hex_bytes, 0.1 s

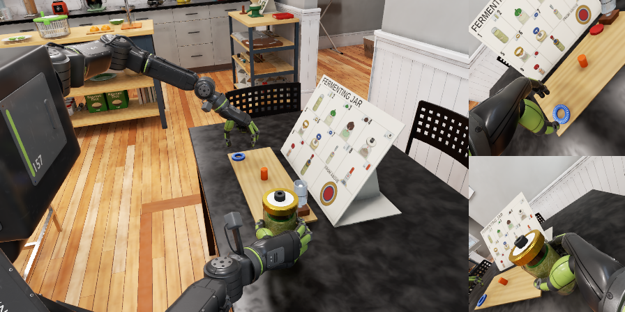R 68 519 589, 8 27 96, 100 0 -8, 69, tips 15 5 125, 21 89 126, 4 90 125, -13 91 122, -28 87 109. L -15 545 1039, 0 100 -1, -100 0 9, 64, tips 15 -8 124, 23 -86 126, 6 -86 125, -10 -40 66, -22 -39 60. Base. Camera 610, -3 50 87, 100 7 0

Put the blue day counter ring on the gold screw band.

8008008008008008006E680080080080080080080080080080080080080080080080B816823800800800562800800800800800800800800800800800800800800800800800800
